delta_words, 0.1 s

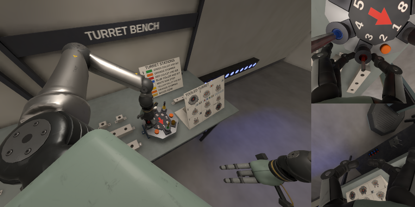R 393 550 49, -6 100 0, -100 -6 3, 18, tips 0 -19 129, 23 102 129, 0 18 131, -23 102 129. L -49 630 359, 0 100 0, 74 0 -67, 35, tips 0 27 144, 23 -79 145, 0 -25 146, -23 -83 143. Base. Head 32 50. Camera 752, 0 77 64, 100 0 0

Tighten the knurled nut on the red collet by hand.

R right 0 tipaway 0 close 1t500500500i500500500m500500500r500500500 L right 0 tipaway 0 close 15t500488496i500501500m500518494r500502501 B500500500
